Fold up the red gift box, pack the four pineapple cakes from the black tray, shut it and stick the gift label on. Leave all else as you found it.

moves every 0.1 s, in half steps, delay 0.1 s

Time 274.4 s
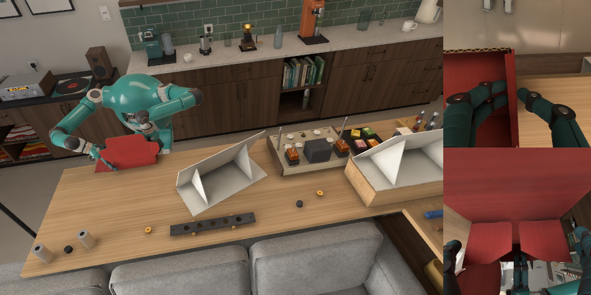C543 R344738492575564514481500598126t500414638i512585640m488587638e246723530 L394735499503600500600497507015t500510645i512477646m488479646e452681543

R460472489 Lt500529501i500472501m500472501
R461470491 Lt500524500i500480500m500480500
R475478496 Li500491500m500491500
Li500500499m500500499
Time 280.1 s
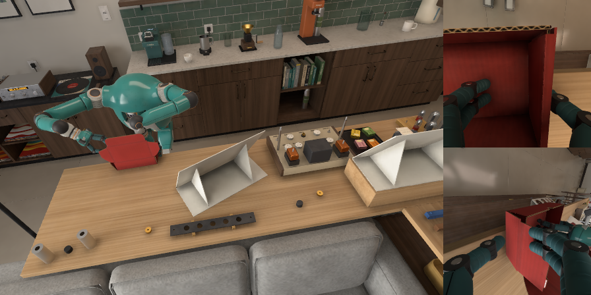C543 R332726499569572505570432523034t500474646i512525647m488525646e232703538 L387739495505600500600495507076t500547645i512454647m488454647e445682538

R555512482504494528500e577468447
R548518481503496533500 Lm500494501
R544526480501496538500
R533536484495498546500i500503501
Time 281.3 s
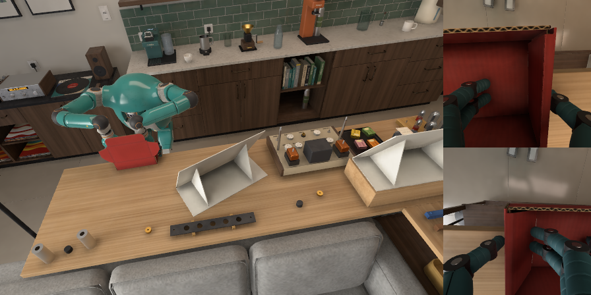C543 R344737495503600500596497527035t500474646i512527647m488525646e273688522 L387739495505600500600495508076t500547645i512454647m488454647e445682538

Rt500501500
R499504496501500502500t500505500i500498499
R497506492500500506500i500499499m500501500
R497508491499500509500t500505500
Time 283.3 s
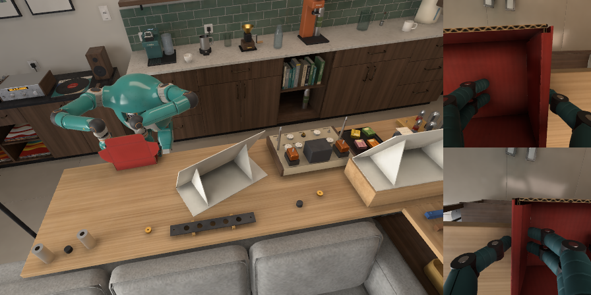C543 R342739492506600501596494528018t500485644i512522647m488520646e270689522 L387739494504600500600496508077t500547645i512452647m488453647e445682538

R497500497502500493500t500510496i500486496m500488496 Lm500498501
R497500497503500484500t500511496i500485495m500487496 Li500503501
R494500496502500476500
R492498496503500473500t500513495i500484494m500486495
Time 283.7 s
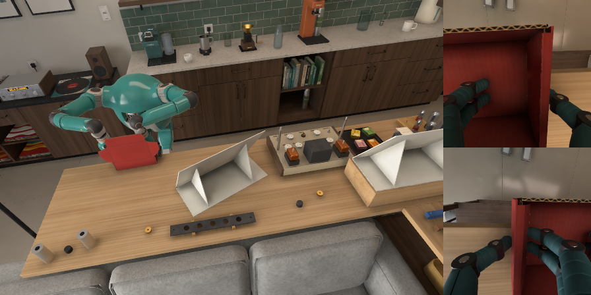C543 R342739492516599503595484528017t500486643i512521647m488519646e265691523 L387739494504600500600496508077t500547645i512453647m488453647e445682538

R492498496505500471500
R494498496505500471500t500513495i500482494m500484494 Li500503500m500498500
R497496497503500478500t500513494i500482494m500484494
R499496496502500489500t500514494i500483494m500484494
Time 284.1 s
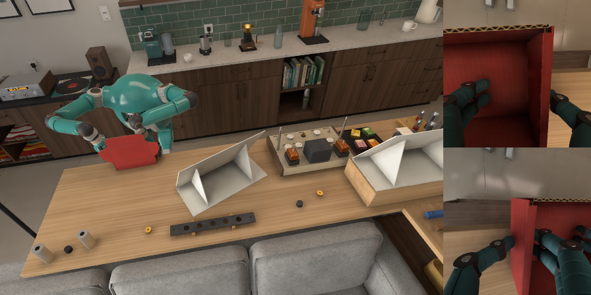C543 R341739491534594506590466527008t500490643i512516646m488515645e257697525 L387739494504600500600496508076t500547645i512454646m488454646e445682538

Rt500515493i500484493
Rt500516493i500487495 Li500503501
Rt500517492m500488495 Lm500498501
R503496501498500507500t500514494i500488496m500489496
R507498502495500523500t500512495i500489496m500491497e535470492
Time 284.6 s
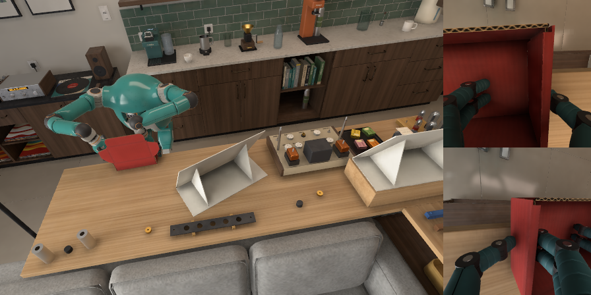C543 R341739491535594506590465526004t500491643i512513645m488512645e256697525 L387739494504600500600496508076t500547645i512453646m488454646e445682538

R509500501495500534500t500510496i500490496m500492497 Li500503501
R509504501496500537500i500492496m500493497 Lm500497501
R509508501496500536500t500510495i500494497m500495498
R509512501495500534500t500510496
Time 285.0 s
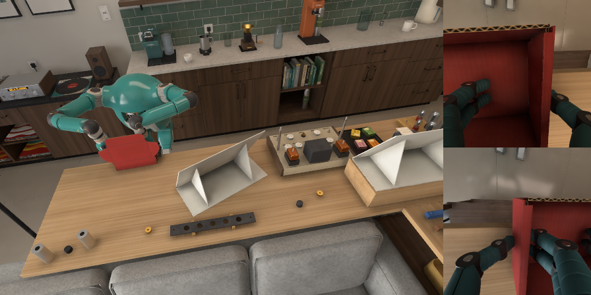C543 R341739491511599502596489527004t500489644i512512645m488510645e269690522 L387739494504600500600496508076t500547645i512454647m488454646e445682538

R509514501494500532500t500509496i500495499m500497499
R507518502497500529500i500496499
R506520500498500524500m500498499
R506522500498498518500
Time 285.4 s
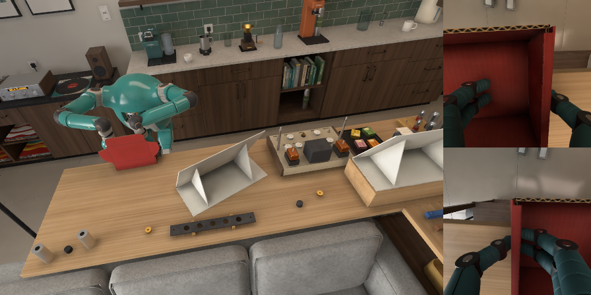C543 R342740491490599498596510527005t500489644i512512645m488510644e279687522 L387739494505600500600495508076t500547645i512454647m488454647e445682538

R504522501500498511500i500497499m500498500
Rm500499500
hold
R504516501501500502500
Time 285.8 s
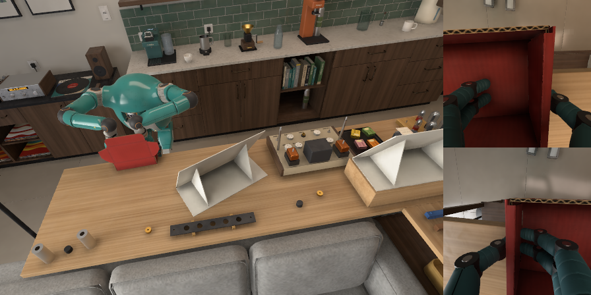C543 R342741491484599496595517527005t500489644i512512645m488510644e282687522 L387739494504600500600496508076t500547645i512454647m488454647e445682538

hold
hold
R504512501i500498500 L496502506t500502500i500501500m500494500
L488484508502500495500
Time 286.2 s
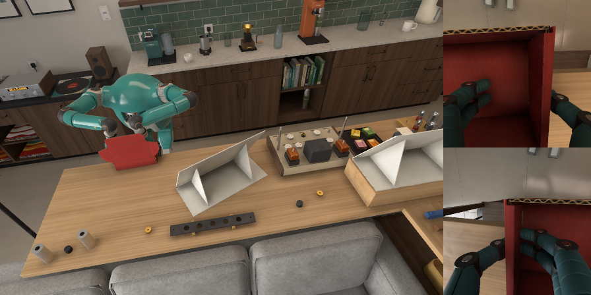C543 R342741491483598496595517527005t500488644i512512644m488510644e282687522 L387739495505600500600495508076t500547645i512454647m488454647e445682537

R503510501t500511495 L485456512497500499500i500499500m500494500
R501510496 L489432517494498502500i500498500m500501500
R504510475503502501500i500497499e519502500 L496420518491500505500i500497500
R508510451503504501500i500496499e538502499 L503424516490502508500m500503500
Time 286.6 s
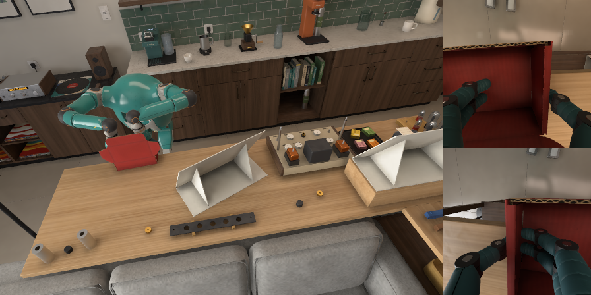C543 R343741491483599496595517527005t500490643i512513645m488512645e284686522 L384729498504600498600496509080t500549645i512454647m488449647e445677540

R510508437500506500500i500495499m500495499 L529446503490504508500
R509508435500508500500 L550470491492508507500
R508510433501508502500 L562482484494510506500
R508510440499506503500 L564482484494512506500
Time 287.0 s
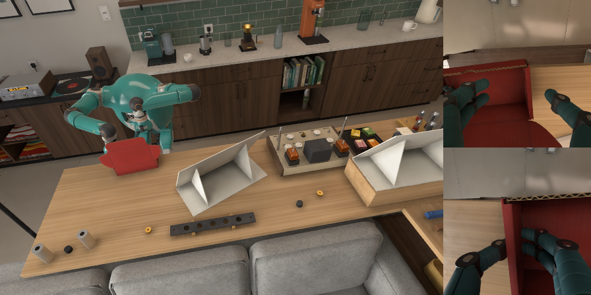C543 R345741478484599498596516523005t500490643i512512645m488513645e295688522 L391718498498600490600502504080t500549645i512452647m488451647e453676547

R504510463 L564482484494512506500
L562484484494512506500
L562484484494510506500
L559484486494510506500
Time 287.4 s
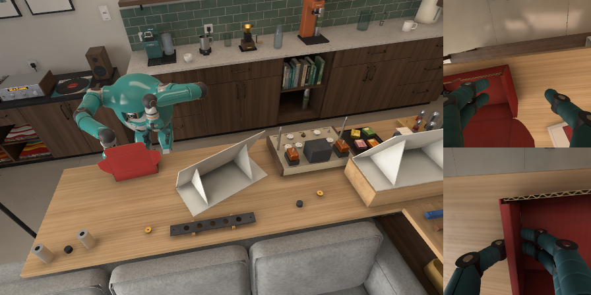C543 R347741472483599498596517521005t500490643i512512645m488513645e301689523 L405714495492599486600507495080t500549645i512452647m488451647e461678555

L537490491
R497510497 L513496495498502501500
hold
hold
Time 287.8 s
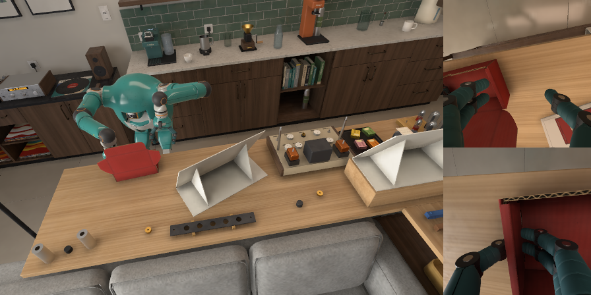C543 R347741472483599498596517521005t500490643i512512645m488513645e301689523 L411712493489598484599509491080t500549645i512452647m488451647e463678557

hold
hold
L499502498
L499502496
hold
L499502498
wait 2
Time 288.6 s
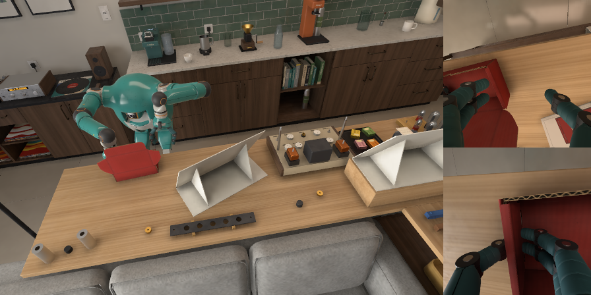C543 R347741472483599498596517521005t500490643i512512645m488513645e301689523 L411713493490598484599509491080t500549645i512452647m488451647e463678557

R499500498500500500500
hold
hold
Rt500510496m500493498
hold
